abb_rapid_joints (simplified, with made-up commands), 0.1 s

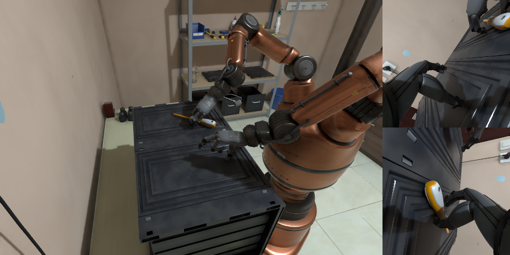R joints 17 50 47 107 -116 49 44, 571 -40 333, 34 -37 -86, 75 66 2, 40, tips 13 13 104, 20 65 105, 6 66 105, -8 34 55. L joints 20 30 13 114 -38 -20 -3, 574 166 344, 38 -16 -91, -83 37 -41, 81, tips 13 6 104, 20 -89 104, 5 -89 105, -9 -33 55. Torso joints 288. Camera 776 612 788, -21 -78 -59, -97 26 1
T_ROB_R: MoveAbsJ [16.6,49.6,47.4,107.0,-115.8,48.6,44.5], v10, fine, tool0;
T_ROB_R: g_MoveTo 39.7;
T_ROB_R: Set_thumb [12.7,13.2,104.2];
T_ROB_R: Set_index [19.6,65.2,105.1];
T_ROB_R: Set_middle [5.6,65.7,105.1];
T_ROB_R: Set_ring [-8.2,33.9,55.3];
T_ROB_L: MoveAbsJ [19.8,30.0,13.3,114.1,-38.4,-19.6,-2.9], v10, fine, tool0;
T_ROB_L: g_MoveTo 80.6;
T_ROB_L: Set_thumb [13.3,6.3,103.9];
T_ROB_L: Set_index [19.7,-88.9,104.3];
T_ROB_L: Set_middle [5.3,-89.5,105.3];
T_ROB_L: Set_ring [-8.7,-33.4,55.4];
Set_torso [287.7];

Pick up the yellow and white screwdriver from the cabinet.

T_ROB_R: MoveAbsJ [16.5,49.9,47.2,106.6,-115.5,48.7,44.1], v20, fine, tool0;
T_ROB_R: g_MoveTo 39.9;
T_ROB_R: Set_thumb [12.7,12.8,104.4];
T_ROB_R: Set_index [20.1,65.8,105.3];
T_ROB_R: Set_middle [5.6,65.5,105.0];
T_ROB_R: Set_ring [-8.2,33.7,54.5];
T_ROB_L: MoveAbsJ [19.8,30.2,13.3,113.9,-38.5,-19.6,-2.9], v10, fine, tool0;
T_ROB_L: Set_thumb [12.8,13.1,102.0];
T_ROB_L: Set_index [19.8,-89.0,104.3];
T_ROB_L: Set_middle [5.4,-89.5,105.3];
T_ROB_L: Set_ring [-8.7,-33.4,55.3];
